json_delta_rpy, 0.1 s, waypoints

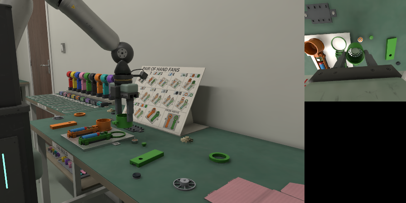R -133 -387 99, 0 0 -100, -100 -3 0, 55. Base. Camera -834 82 304, 75 -64 -18, -65 -76 -1

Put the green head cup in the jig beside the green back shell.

{"arm": {"position": {"x": 62.8, "y": -9.5, "z": -14.7}, "rotation": {"roll": 0.2, "pitch": 0.1, "yaw": 3.1}, "grip": 0.41}, "base": {"forward": -0.5, "left": 0.0, "turn_left": 0.0}}
